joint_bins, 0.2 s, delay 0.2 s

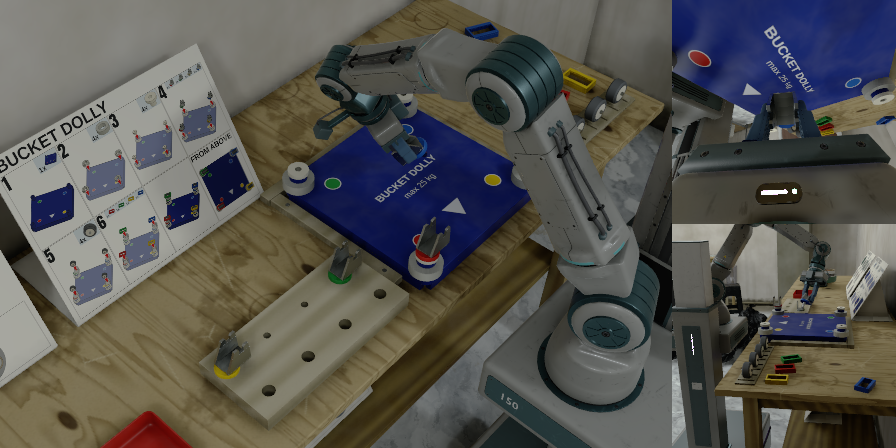R joints 68 26 -23 99 -19 71 -56, -8 -454 136, -47 22 -85, -43 -90 0, 32. Torso joints 452. Base. Camera 955 283 1200, -51 -47 -72, -69 73 1

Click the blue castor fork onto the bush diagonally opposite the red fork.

137 134 125 114 144 139 137 43 128 128 128 128
